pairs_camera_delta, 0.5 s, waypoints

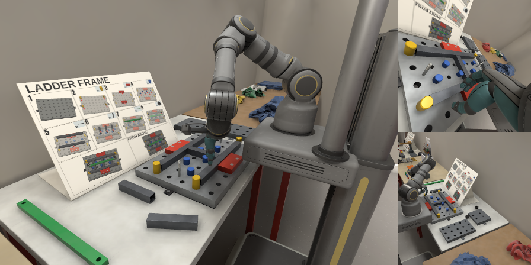R 34 75 633, -3 93 37, 4 -37 93, 34, tips 13 16 104, 20 63 105, 6 63 105. Base. Camera 388, 3 -93 -37

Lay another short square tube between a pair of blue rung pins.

position x=+1 y=-1 z=+1 rotation rx=-0.1 ry=+0.1 rz=-0.1 grip=+1 thumb thumb_x=+0 thumb_y=+0 thumb_z=+0 index index_x=+0 index_y=+1 index_z=+0 middle middle_x=+0 middle_y=+0 middle_z=+0 | base forward=+0 left=+41 turn_left=+0.0
